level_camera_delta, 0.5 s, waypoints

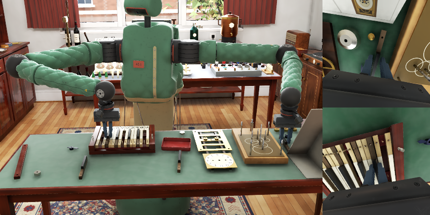R -250 632 1392, 0 100 0, -100 0 -4, 11. L 554 666 1378, 0 100 0, -100 0 6, 22. Base. Camera 1490, 0 34 94, 100 1 0

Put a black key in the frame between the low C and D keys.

R500500500500500500515 L500499500500500500478 B500500500
